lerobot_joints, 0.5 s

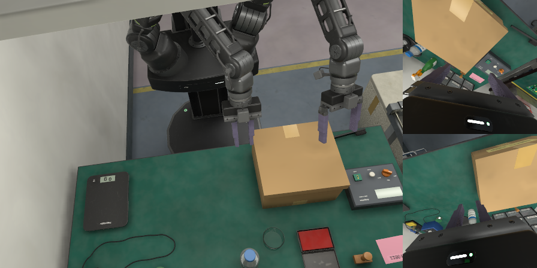R joints -73 42 -39 95 -9 44 45, 522 105 1050, 42 -1 -91, 0 100 -1, 35. L joints -16 4 -37 109 -4 33 -2, 545 393 1063, 50 -2 -87, -31 93 -20, 108. Torso joints 589. Camera 1010 29 1969, -50 -5 -86, 9 99 -12
{"right_j1.pos": -73.1, "right_j2.pos": 42.4, "right_j3.pos": -39.4, "right_j4.pos": 95.1, "right_j5.pos": -8.8, "right_j6.pos": 44.1, "right_j7.pos": 44.7, "right_grip.pos": 31, "left_j1.pos": -15.6, "left_j2.pos": 3.9, "left_j3.pos": -37.4, "left_j4.pos": 109.1, "left_j5.pos": -4.5, "left_j6.pos": 33.0, "left_j7.pos": -1.9, "left_grip.pos": 98, "t1.pos": 589.4}

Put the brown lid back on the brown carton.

{"done": true}
